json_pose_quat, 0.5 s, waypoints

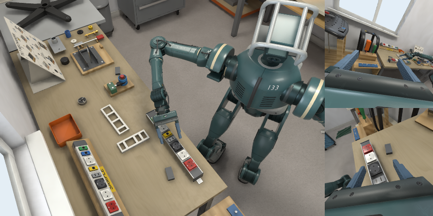R 445 -237 845, 50 65 -56, 79 -61 0, 78. L 351 438 1037, 71 -70 -7, -69 -71 15, 110. Base. Camera 993 108 1893, -51 -36 -78, -56 83 -2
{"right": {"position": [0.445, -0.237, 0.845], "rotation": [0.207, -0.795, -0.388, -0.419], "gripper": 0.078}, "left": {"position": [0.351, 0.438, 1.037], "rotation": [0.306, 0.696, -0.226, 0.609], "gripper": 0.110}, "base": [0.000, 0.000, 0.000]}

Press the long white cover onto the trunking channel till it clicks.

{"right": {"position": [0.456, -0.308, 0.857], "rotation": [0.073, -0.890, -0.136, -0.429]}}
